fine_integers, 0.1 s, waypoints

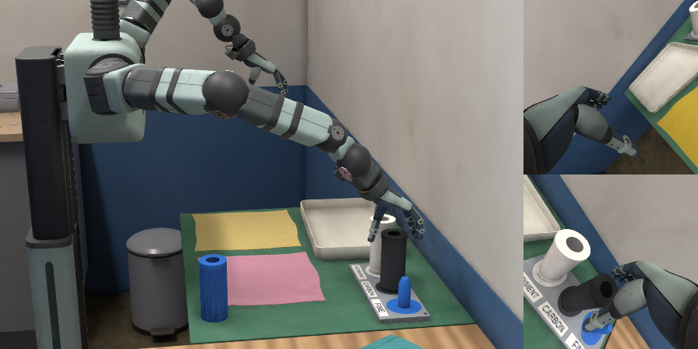R 652 -375 136, 1 0 -100, 99 17 1, 81, tips 12 -11 103, 18 90 104, 3 90 106, -10 90 102. L 443 154 330, 0 0 -100, -100 0 0, 81, tips 13 10 103, 18 -89 104, 3 -89 105, -11 -90 102. Base. Camera 208 -1929 780, 10 95 -30, 99 -11 -1
65164,-37522,13562,20211,23948,46,8060,1213,-1069,10314,1790,8976,10388,306,8981,10566,-1037,8966,10177,44314,15351,32969,22213,-22206,-40,8060,1262,1029,10332,1773,-8900,10427,337,-8949,10526,-1055,-9013,10209,0,0,0

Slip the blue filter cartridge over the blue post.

64073,-37363,17673,20072,24040,-19,8060,1214,-1092,10392,1800,8930,10388,312,9001,10563,-1031,8986,10172,44248,15386,32987,22216,-22210,-13,8060,1262,1029,10332,1773,-8900,10427,337,-8949,10526,-1055,-9013,10209,37,38,5
